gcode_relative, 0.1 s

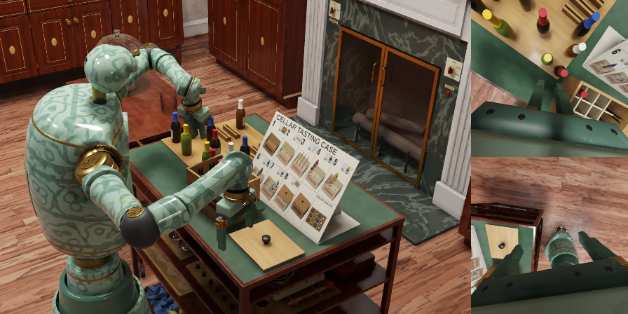R 419 -382 1040, 0 0 -100, -72 -70 0, 110. L 396 274 984, 17 17 -97, 71 -71 0, 22. Base. Camera 202 -1693 2072, 14 85 -51, 99 -16 0

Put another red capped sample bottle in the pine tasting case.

M100 (base) 0.2 -5.0 3.1
